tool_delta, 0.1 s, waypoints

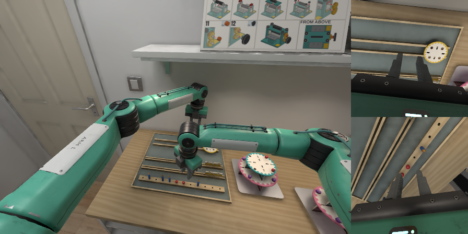R 45 505 338, 0 100 -1, 60 0 -80, 30. L 109 461 601, 0 100 0, 97 0 -24, 30. Base. Camera 608, 0 55 83, 100 0 0

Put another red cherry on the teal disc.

R491494519500500501500 L500500500500500501500 B501501500
